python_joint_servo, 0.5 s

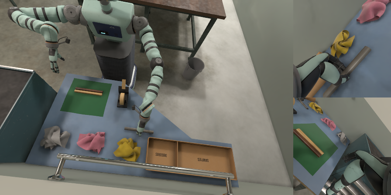R joints 69 87 -34 139 100 -102 103, 471 -235 147, 0 0 -100, 100 0 0, 81, tips 13 -10 103, 18 89 104, 3 90 105. L joints 87 50 -64 43 93 -56 25, 775 327 12, 0 0 -100, -100 5 0, 13, tips 13 -27 104, 17 -53 105, 4 -52 105. Torso joints 118. Base. Camera 961 297 875, -44 5 -90, -12 99 11
right.servo_j([1.210, 1.519, -0.588, 2.433, 1.745, -1.780, 1.791])
right.gripper.move(0.081)
right.move_thumb(0.013, -0.010, 0.103)
right.move_index(0.018, 0.089, 0.104)
right.move_middle(0.003, 0.090, 0.105)
left.servo_j([1.516, 0.875, -1.118, 0.755, 1.616, -0.971, 0.443])
left.gripper.move(0.013)
left.move_thumb(0.013, -0.027, 0.104)
left.move_index(0.017, -0.053, 0.105)
left.move_middle(0.004, -0.052, 0.105)
torso.move(0.118)
base.move(0.000, 0.000, 0.000)

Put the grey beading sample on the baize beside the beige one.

left.servo_j([1.579, 0.952, -1.105, 0.886, 1.630, -1.099, 0.562])
left.gripper.move(0.000)
left.move_thumb(0.014, -0.040, 0.099)
left.move_index(0.017, -0.044, 0.102)
left.move_middle(0.004, -0.045, 0.102)
